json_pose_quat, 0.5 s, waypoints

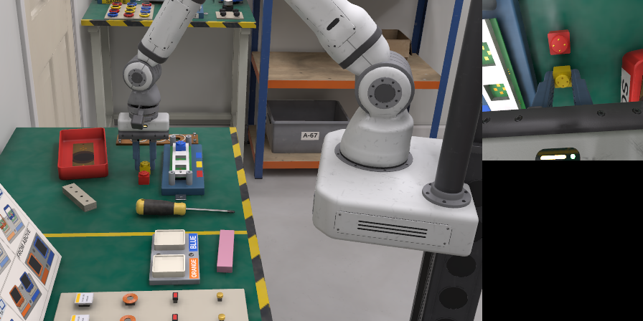R 571 9 23, 1 0 -100, 96 27 1, 23. Base. Camera 135 1241 691, 15 -88 -45, -98 -19 4
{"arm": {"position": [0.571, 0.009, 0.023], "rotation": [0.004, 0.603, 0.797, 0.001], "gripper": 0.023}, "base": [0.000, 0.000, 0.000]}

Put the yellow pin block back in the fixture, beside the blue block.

{"arm": {"position": [0.555, 0.004, 0.094], "gripper": 0.018}}
